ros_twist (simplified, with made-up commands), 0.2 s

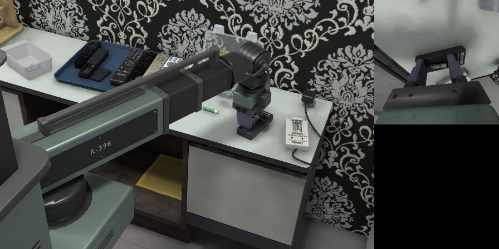R 573 -245 42, 13 -3 -99, 96 -23 14, 48. Camera -529 -518 869, 73 30 -61, 40 -92 3

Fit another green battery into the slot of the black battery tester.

twist: {linear: {x: 0.000, y: 0.000, z: 0.034}, angular: {x: 0.00, y: 0.00, z: 0.00}}
gripper: {position: 0.048}
